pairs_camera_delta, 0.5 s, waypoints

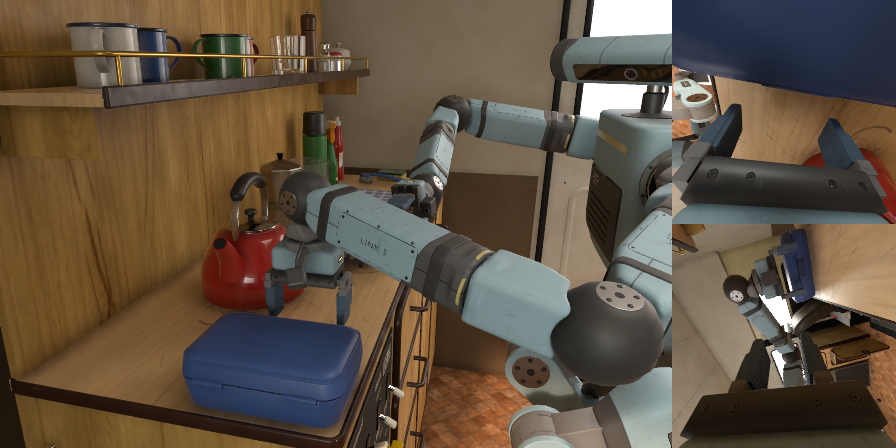R 112 -7 977, -44 36 -83, 12 93 34, 40. L -40 128 792, 1 95 30, -96 -8 27, 94. Camera 1212, 0 -96 -29

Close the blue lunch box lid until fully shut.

R: position x=+0 y=+0 z=+0 | L: position x=+45 y=-68 z=+3 rotation rx=+0.0 ry=+0.0 rz=-0.1
